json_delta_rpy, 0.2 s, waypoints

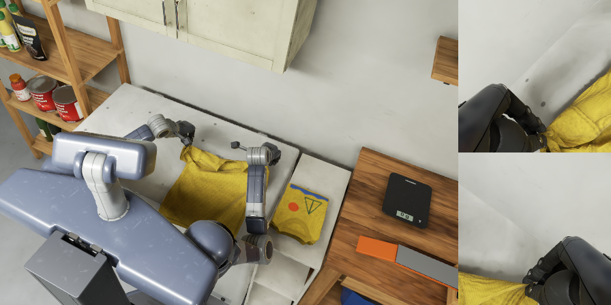R 640 -170 90, 13 -1 -99, 99 -4 13, 0, tips 14 43 124, 22 51 126, 2 49 125, -13 47 121, -27 49 109. L 591 150 75, 8 -1 -100, -98 18 -8, 0, tips 15 -37 126, 21 -52 126, 5 -52 125, -13 -47 122, -28 -49 109. Base. Camera -236 -373 1211, 59 24 -77, 44 -90 5

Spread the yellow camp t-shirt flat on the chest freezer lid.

{"right": {"position": {"x": 24.1, "y": 0.1, "z": -14.2}, "rotation": {"roll": 0.1, "pitch": 0.5, "yaw": -1.9}, "thumb": {"thumb_x": 5.4, "thumb_y": 31.6, "thumb_z": -16.3}, "index": {"index_x": -3.5, "index_y": -20.9, "index_z": -10.0}, "middle": {"middle_x": 2.9, "middle_y": -9.5, "middle_z": -5.1}, "ring": {"ring_x": 0.1, "ring_y": 0.6, "ring_z": 0.8}, "little": {"little_x": 0.1, "little_y": -0.1, "little_z": 0.0}}, "left": {"position": {"x": 19.9, "y": 0.2, "z": -10.0}, "rotation": {"roll": 0.1, "pitch": 1.5, "yaw": 1.5}, "thumb": {"thumb_x": 4.0, "thumb_y": -35.7, "thumb_z": -16.9}, "index": {"index_x": -2.3, "index_y": 20.1, "index_z": -9.0}, "middle": {"middle_x": 0.1, "middle_y": 8.1, "middle_z": -3.9}, "ring": {"ring_x": 0.0, "ring_y": -0.7, "ring_z": 0.0}, "little": {"little_x": 0.1, "little_y": -0.8, "little_z": 0.0}}, "base": {"forward": -0.1, "left": 0.0, "turn_left": 0.0}}
